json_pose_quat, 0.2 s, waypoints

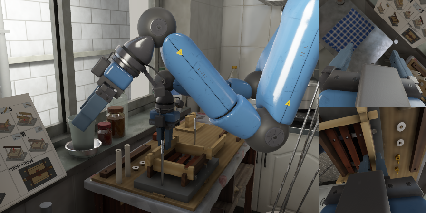R 494 34 115, -1 0 -100, 100 -5 -1, 18. L 475 465 335, 55 34 -76, 53 -85 0, 94. Base. Camera 97 915 496, 42 -88 -24, -90 -43 1
{"right": {"position": [0.494, 0.034, 0.115], "rotation": [0.002, -0.724, -0.689, 0.002], "gripper": 0.018}, "left": {"position": [0.475, 0.465, 0.335], "rotation": [0.094, -0.903, -0.256, -0.331], "gripper": 0.094}, "base": [0.000, 0.000, 0.000]}

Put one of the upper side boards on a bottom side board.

{"right": {"position": [0.494, 0.034, 0.114], "gripper": 0.026}}
